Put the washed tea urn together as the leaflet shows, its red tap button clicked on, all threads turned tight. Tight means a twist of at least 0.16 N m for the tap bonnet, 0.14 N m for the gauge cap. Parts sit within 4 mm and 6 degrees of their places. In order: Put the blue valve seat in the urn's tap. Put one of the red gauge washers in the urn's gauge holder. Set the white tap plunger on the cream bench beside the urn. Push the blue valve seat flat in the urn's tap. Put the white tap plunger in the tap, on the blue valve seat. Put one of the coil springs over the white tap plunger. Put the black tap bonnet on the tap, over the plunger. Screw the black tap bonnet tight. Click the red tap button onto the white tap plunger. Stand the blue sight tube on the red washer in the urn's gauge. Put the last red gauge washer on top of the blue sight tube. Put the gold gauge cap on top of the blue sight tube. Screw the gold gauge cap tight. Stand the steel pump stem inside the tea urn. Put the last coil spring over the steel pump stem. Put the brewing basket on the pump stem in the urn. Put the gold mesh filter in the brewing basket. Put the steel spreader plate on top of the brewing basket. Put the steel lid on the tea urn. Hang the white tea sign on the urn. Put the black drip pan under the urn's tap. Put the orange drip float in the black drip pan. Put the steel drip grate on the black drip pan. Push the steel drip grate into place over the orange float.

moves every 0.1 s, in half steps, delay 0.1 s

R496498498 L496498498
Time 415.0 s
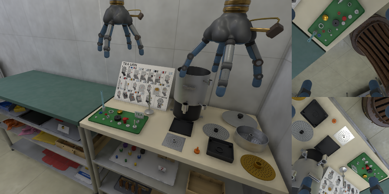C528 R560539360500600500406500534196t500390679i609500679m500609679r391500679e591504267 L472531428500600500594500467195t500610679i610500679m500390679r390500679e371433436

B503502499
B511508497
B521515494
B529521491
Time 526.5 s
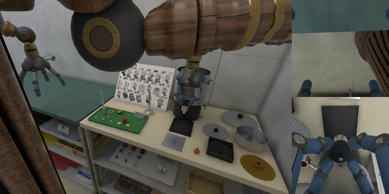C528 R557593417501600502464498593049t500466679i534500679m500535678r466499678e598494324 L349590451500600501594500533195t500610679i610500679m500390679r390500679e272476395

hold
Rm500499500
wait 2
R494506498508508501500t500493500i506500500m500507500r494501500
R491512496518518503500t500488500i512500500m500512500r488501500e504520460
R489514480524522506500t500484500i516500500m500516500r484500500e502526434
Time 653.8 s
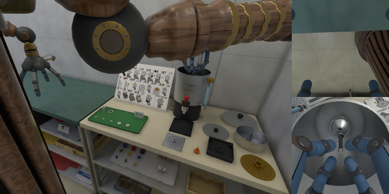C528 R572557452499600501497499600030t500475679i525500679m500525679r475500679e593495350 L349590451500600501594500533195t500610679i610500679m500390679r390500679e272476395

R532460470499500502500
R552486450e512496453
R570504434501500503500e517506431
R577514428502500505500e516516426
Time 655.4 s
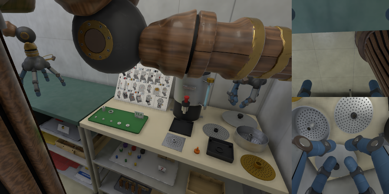C528 R623592403497600501497499600030t500475679i525500679m500525679r475500679e597516302 L349590451500600501594500533195t500610679i610500679m500390679r390500679e272476395

R545576445500502496500e492540473
R545574445500500496500e492534473
R542570448e492536479
R535554459e493528486
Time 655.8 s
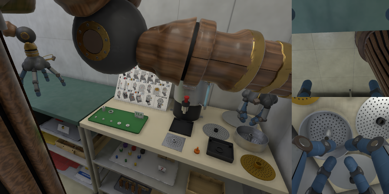C528 R633609392498600500497500600030t500475679i525500679m500525679r475500679e595524296 L349590451500600501594500533195t500610679i610500679m500390679r390500679e272476395

R523538473
R511520485499500497500
R502504494
hold
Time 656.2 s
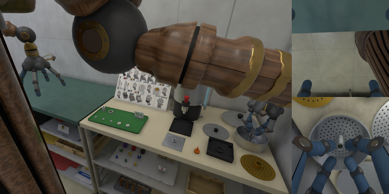C528 R637615388499600500497500600030t500475679i525500679m500525679r475500679e595527294 L349590451500600501594500533195t500610679i610500679m500390679r390500679e272476395

hold
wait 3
R497496501
hold
hold
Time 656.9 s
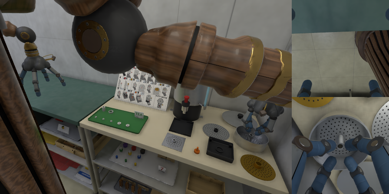C528 R637614388499600500497500600030t500475679i525500679m500525679r475500679e595527294 L349590451500600501594500533195t500610679i610500679m500390679r390500679e272476395

hold
R500522500
R500544500501500498500
R500548500
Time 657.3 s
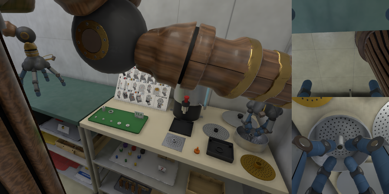C528 R637620389499600500497500600030t500475679i525500679m500525679r475500679e594530295 L349590451500600501594500533195t500610679i610500679m500390679r390500679e272476395

R501540498e497520507
R499524497e499508506
hold
hold
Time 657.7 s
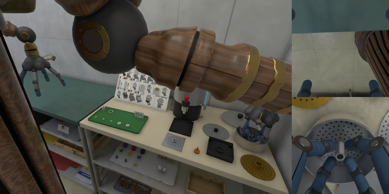C528 R637625389500600500497500600030t500475679i525500679m500525679r475500679e594532296 L349590451500600501594500533195t500610679i610500679m500390679r390500679e272476395

hold
hold
Rt500505500i494500499m500495500r505500500
hold
Rt500505500i494500500m500495500r506500500
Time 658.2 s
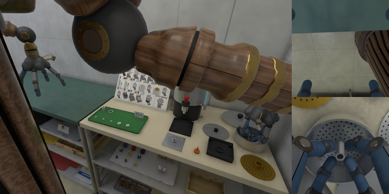C528 R637625389500600500497500600024t500479679i522500679m500522679r478500679e594532296 L349590451500600501594500533195t500610679i610500679m500390679r390500679e272476395

Rt500505500i495500500m500494500r506500500
Rt500505500i495500500m500495500r506500500
Rt500505500i494500500m500494500r506500500
Rt500501499i494500499m500494499r501500499
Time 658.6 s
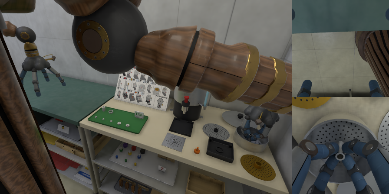C528 R637625388500600500497500600014t500483680i517500680m500517680r483500680e594532296 L349590451500600501594500533195t500610679i610500679m500390679r390500679e272476395

Rt500504498i495500497m500494497r507500496
Rt500510494i487500491m500486491r515500491
Rt500512494i485501490m501484490r519500490
Rt500511494r517500490
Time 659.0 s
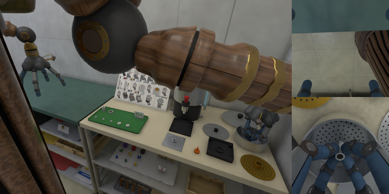C528 R637625389500600500497500600012t500484679i515500678m500515679r484500679e594532296 L349590451500600501594500533195t500610679i610500679m500390679r390500679e272476395

Rm500485491
Rr516500491
hold
hold
R497472501
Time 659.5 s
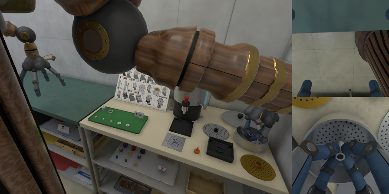C528 R637625389500600500497500600011t500484679i515500678m500515679r485500679e594532296 L349590451500600501594500533195t500610679i610500679m500390679r390500679e272476395

R496444505
R487420514502500501500
R477408527504500502500t500511493i484500491m500484490r517499490e509454504
R473404538506500501500t500513493i482500490m499482489r519499489e510450511
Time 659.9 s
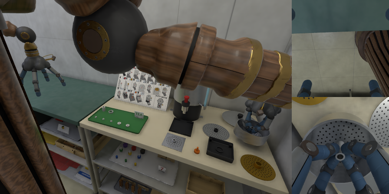C528 R635610392500600502497498600011t500485679i515500678m500515679r485500679e595525295 L349590451500600501594500533195t500610679i610500679m500390679r390500679e272476395

R469408546506500502500t500514492i480500488m499480488r521499487
R467410547506500502500t500515491i479500487m499479487r522499486
R469410547506500502500m500479487
R468410545506500502500e507462525
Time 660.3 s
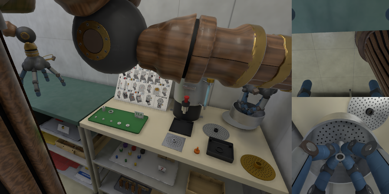C528 R628590403499600506497494600011t500485678i515500678m500515679r485500679e597517299 L349590451500600501594500533195t500610679i610500679m500390679r390500679e272476395

R467410547507500503500e507458529
R465410546508500501500e506460531
R465412546506500501500e505462528
R462414547506500501500e503462534 Le501502503
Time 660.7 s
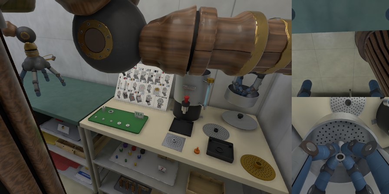C528 R621570414498599511497489599011t500485678i515500678m500515679r485500679e598507304 L349590451500600501594500533195t500610679i610500679m500390679r390500679e272476395

R459414550506500501500e502460536
R455418550506500501500e501464538
R447422551506500501500e500466539
R439432550507500499500e500468541
